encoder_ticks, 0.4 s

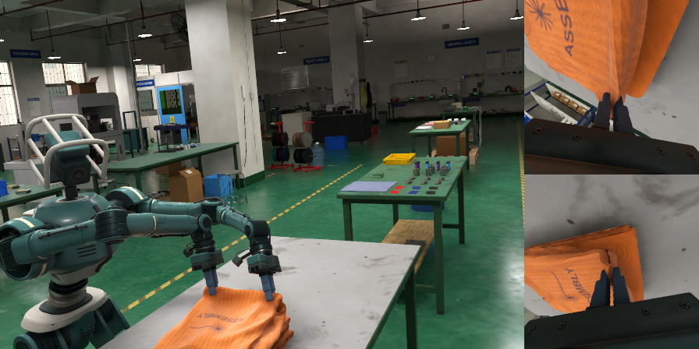R joints 103 -11 -108 72 -87 82 -99, 476 92 930, 24 -17 -95, 2 98 -18, 7. L joints 84 26 -87 62 96 -56 29, 666 102 928, 36 -43 -83, 13 90 -41, 7. Torso joints 361. Base. Camera 1287 -1075 1512, -46 87 -16, 89 45 -9
3224,1926,816,2864,1063,2986,919,7,3009,2348,1061,2751,3135,1416,2377,7,361,0,0,2048

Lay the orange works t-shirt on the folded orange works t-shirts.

3191,1881,796,2806,1054,2982,910,4,2968,2365,1084,2730,3161,1428,2312,4,361,0,0,2048
